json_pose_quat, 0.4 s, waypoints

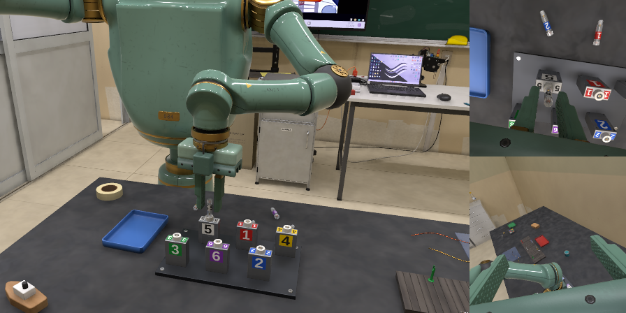R 440 39 554, 48 83 -28, 86 -51 -2, 110. L 479 185 97, 1 -1 -100, 14 99 -1, 24. Camera 1146 332 467, -92 -14 -37, -16 99 3
{"right": {"position": [0.440, 0.039, 0.554], "rotation": [0.302, -0.698, -0.394, -0.516], "gripper": 0.110}, "left": {"position": [0.479, 0.185, 0.097], "rotation": [0.004, 0.071, 0.997, -0.003], "gripper": 0.024}}

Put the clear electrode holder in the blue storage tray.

{"left": {"position": [0.479, 0.186, 0.096], "rotation": [0.005, 0.497, 0.868, 0.003]}}
